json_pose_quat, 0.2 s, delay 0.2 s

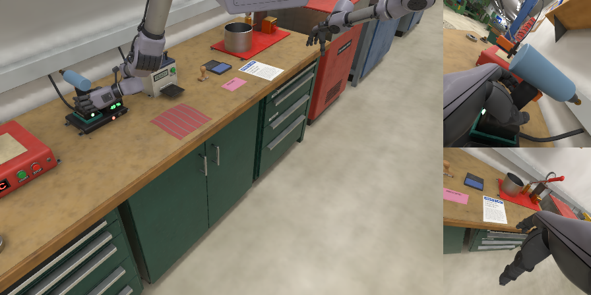R 310 -444 227, 0 0 -100, 100 0 0, 96, tips 15 -12 123, 26 105 124, 5 106 125, -16 106 122, -40 102 103. L 383 598 132, 60 75 -27, 77 -63 -2, 56, tips 15 -11 124, 24 -82 126, 5 -82 125, -14 -83 122, -35 -82 109. Base. Camera -918 406 864, 72 -23 -65, -31 -95 0
{"right": {"position": [0.310, -0.444, 0.227], "rotation": [0.000, -0.707, -0.707, 0.000], "gripper": 0.096, "thumb": [0.015, -0.012, 0.123], "index": [0.026, 0.105, 0.124], "middle": [0.005, 0.106, 0.125], "ring": [-0.016, 0.106, 0.122], "little": [-0.040, 0.102, 0.103]}, "left": {"position": [0.383, 0.598, 0.132], "rotation": [0.268, -0.722, -0.335, -0.542], "gripper": 0.056, "thumb": [0.015, -0.011, 0.124], "index": [0.024, -0.082, 0.126], "middle": [0.005, -0.082, 0.125], "ring": [-0.014, -0.083, 0.122], "little": [-0.035, -0.082, 0.109]}, "base": [0.000, 0.000, 0.000]}

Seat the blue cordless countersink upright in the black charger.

{"left": {"position": [0.355, 0.564, 0.134], "thumb": [0.015, -0.010, 0.125], "ring": [-0.014, -0.082, 0.122], "little": [-0.035, -0.081, 0.109]}}
